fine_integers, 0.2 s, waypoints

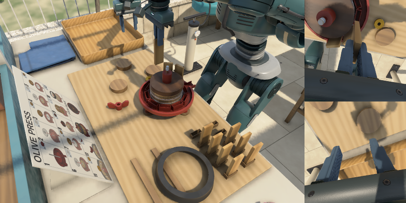R 390 -331 221, 0 0 -100, 98 -18 0, 47. L 387 -83 276, -1 1 -100, 0 -100 -1, 9. Base. Camera 768 524 694, -35 -61 -71, -86 51 -1
39041,-33117,22142,-24082,-20167,-49,4710,38728,-8341,27641,-31360,46,102,872,0,0,0

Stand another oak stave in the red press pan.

39031,-33101,22143,-24022,-20199,-74,4710,39589,-8850,23641,-31325,208,-1,0,-54,-16,0
